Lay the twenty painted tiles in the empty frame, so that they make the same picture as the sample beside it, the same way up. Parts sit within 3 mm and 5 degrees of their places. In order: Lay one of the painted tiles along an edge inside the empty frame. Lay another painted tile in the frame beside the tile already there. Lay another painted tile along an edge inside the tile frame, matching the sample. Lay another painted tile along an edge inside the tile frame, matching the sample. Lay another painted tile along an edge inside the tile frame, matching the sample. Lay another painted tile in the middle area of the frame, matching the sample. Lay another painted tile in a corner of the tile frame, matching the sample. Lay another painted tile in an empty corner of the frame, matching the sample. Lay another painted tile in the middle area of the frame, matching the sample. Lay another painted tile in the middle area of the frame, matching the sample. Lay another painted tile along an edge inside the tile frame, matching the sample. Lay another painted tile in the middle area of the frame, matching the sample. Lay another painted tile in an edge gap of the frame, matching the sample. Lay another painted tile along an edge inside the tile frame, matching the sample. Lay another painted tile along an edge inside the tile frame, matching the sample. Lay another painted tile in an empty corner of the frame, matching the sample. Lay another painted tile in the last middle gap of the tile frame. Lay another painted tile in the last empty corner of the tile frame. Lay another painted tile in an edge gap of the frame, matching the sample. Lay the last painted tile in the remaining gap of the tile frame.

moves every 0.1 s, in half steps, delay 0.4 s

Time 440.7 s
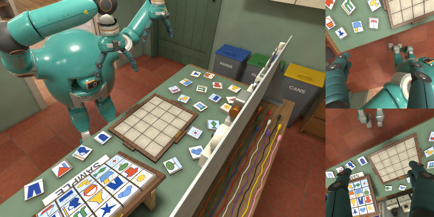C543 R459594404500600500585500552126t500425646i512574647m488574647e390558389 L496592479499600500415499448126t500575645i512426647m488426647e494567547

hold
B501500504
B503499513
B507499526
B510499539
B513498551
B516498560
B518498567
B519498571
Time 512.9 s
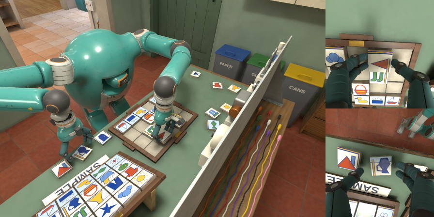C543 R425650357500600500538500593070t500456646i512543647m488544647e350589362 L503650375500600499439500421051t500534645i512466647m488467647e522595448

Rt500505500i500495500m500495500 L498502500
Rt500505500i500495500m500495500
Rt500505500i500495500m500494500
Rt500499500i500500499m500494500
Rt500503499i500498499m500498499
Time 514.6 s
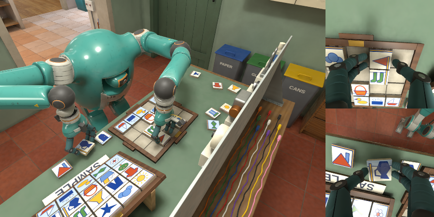C543 R431645362501600501540499591051t500466645i512534646m488534647e358587359 L504648375500600500443500418060t500539646i512462647m488462647e522593449

R596504559506512496500 L582490532500412500500e535488542
R594508560506512498500 L585496534500412500500e533492536
R588512556506512498500 L585500534500410500500
R580516551506512496500 L582506532500410500500
R561516540504508496500e565502508 L582512532500412500500
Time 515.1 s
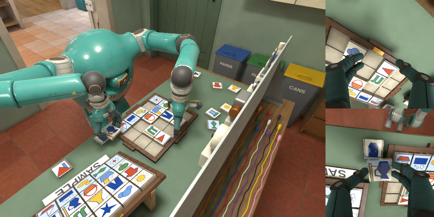C543 R456642377504600506550493586051t500466645i512534646m488534647e386584353 L521642382500600500503500400073t500546646i512455647m488455647e531589458

R542514529504506498500e545502507 L582516532500412500500
R525508514e522498504 L576520531500416500500
R510506505e510502501 L568524527502424500500
L554524522502440500500
L539526515500458500500
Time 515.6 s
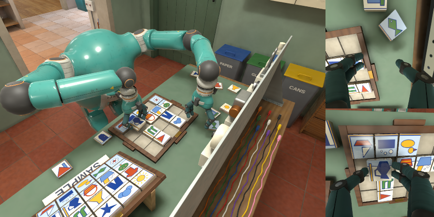C543 R477646391507599509558489581051t500466645i512534646m488534647e407585354 L545643391500600500577500436073t500546646i512455647m488455647e538589467

L523516508500478498500
L508508503500490498500
L502504500
R500500500 L500502500
hold
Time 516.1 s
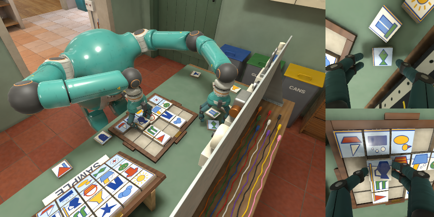C543 R480647392507599510559488580051t500466645i512534646m488534647e408585354 L560650397500600500599500487073t500546646i512455647m488455647e541593470

hold
hold
R498504502 L498510502500502500500t500495500i500505500m500505500
R498508502 L496520504500504500500
R498514500 L498522502t500495500i500505500m500505500
R498516500 L500518500t500495500i500505500m500505500
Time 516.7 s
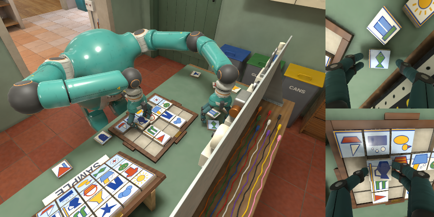C543 R480647392507599510559488580051t500466645i512534646m488534647e408585354 L560651397500600500599500490073t500546646i512455647m488455647e542593470

R500512500 L500514500t500495500i500505500m500505500
R500508500 L500508500t500495500i500505500m500505500
Lt500495500i500505500m500505500
Lt500495500i500505500m500505500
Lt500499500i500505500m500505500
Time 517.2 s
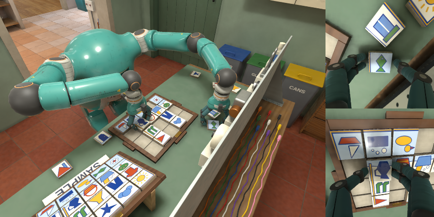C543 R479650392507599510559488580051t500466645i512534646m488534647e409586354 L560655398500600500599500488059t500538646i512462647m488462647e543595471

Lt500499500i500501500m500501500
Lt500495499i500503499m500503499
Lt500490498i500505499m500505499
Rt500506499i500495500m500495499 L500498500
Rt500502500i500498500m500498500 L500490500i500506499m500506499
Rt500499500i500501500m500501500 L498476502
R500494500t500498500i500502500m500502500 L486464507500502500500
R498486500t500497500i500504500m500504500 L471458512500506500500
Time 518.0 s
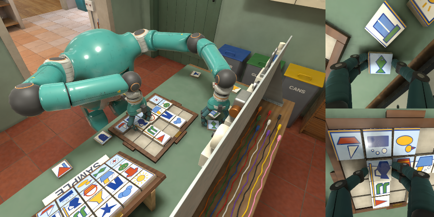C543 R479651392507599510559487580051t500466645i512534646m488534647e408587354 L560656398500600500599500488052t500535646i512466647m488466647e543595471

R492476497498490498500t500496500i500505500m500505500 L443458520498512498500
R481472493496478498500t500490500i500509500m500509500 L418464532498518498500
R465472486494458498500m500508500 L395470541500522498500
R448476480492438499500e452492495 L379480546500524496500
R434484473492420497500e435496494 L371490549498526496500e502472530
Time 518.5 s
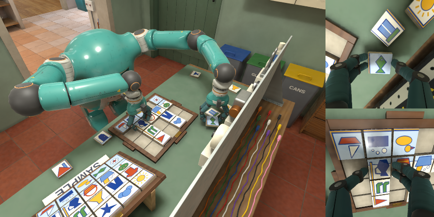C543 R479649392507599510558488580057t500463646i512537647m488536647e407586354 L555648400501600500599499485051t500534645i512466647m488466647e544589476

R424490469490408497500e427504493 L371500549500528498500e495474518
R420500469490402499500e423512495 L371506549500528498500
R420512469490400501500e424514499 L373512547500526496500
R426518471490406503500e428510503 L381518544500524496500
R432520473492416503500 L391520542500522498500
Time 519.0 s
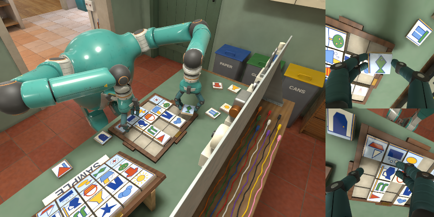C543 R466643387505600507507493600074t500454645i512544647m488545647e392585352 L524642412504600497593495463051t500534645i512466647m488466647e545581485

R448520480494434502500 L416520532500518500500
R463520487496454502500 L441520522502514500500
R479514491498472502500 L467514512
R492508497500488502500 L484508505500502500500
R498504498500496500500
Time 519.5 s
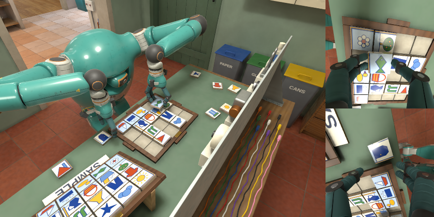C543 R445646379501600501430500571074t500454645i512544647m488545647e374588353 L492646424507600495582491443051t500534645i512466647m488466647e541578479

hold
hold
hold
hold
R500508494t500505500i500495500m500495500 L500502500500502500500
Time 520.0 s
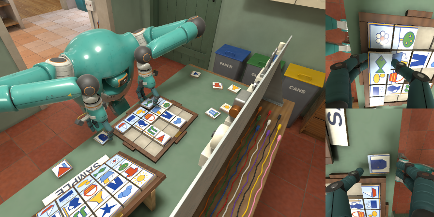C543 R441649377500600500418500557074t500454645i512544647m488545647e371589354 L486649427507600495579491440051t500534645i512466647m488466647e539578476

R495518490 L500506502500504500500
R495522492t500505500i500495500m500495500 L500510502
R498520496t500505500i500495500m500495500 L500512500
R502514500500498500500t500505500i500495500m500495500 L500510500
R500508500t500505500i500495500m500495500
Rt500505500i500495500m500495500 L500502500
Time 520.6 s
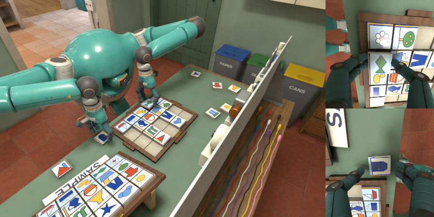C543 R441652376500600500418500557066t500458646i512541647m488541647e369590354 L486650427507600495578491438051t500534645i512466647m488466647e540579476

R500500500t500505500i500495500m500495500
Rt500505500i500495500m500495500
Rt500501500i500499500m500499500
Rt500505499i500497499m500497499
Rt500508498i500494499m500494499
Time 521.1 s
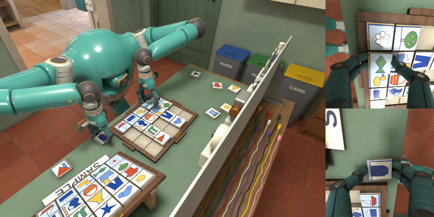C543 R441654376500600500417500556054t500464646i512535647m488535647e370591353 L486651427507600495578491438051t500534645i512466647m488466647e540579476

R500498500 Lt500494499i500505499m500505499
R500490500t500509498i500493499m500493499 Lt500498500i500502500m500502500
R500480500500502500500 Lt500501500i500499500m500499500
R504468502500512500500t500508499 L500492500t500502500i500498500m500498500
R508462501500524502500 L502484500t500503500i500496500m500496500
R514462503500544502500 L516476499t500504500i500495500m500495500
R522468502500564504500e528482498 L532472496500502502500t500510500i500491500m500490500
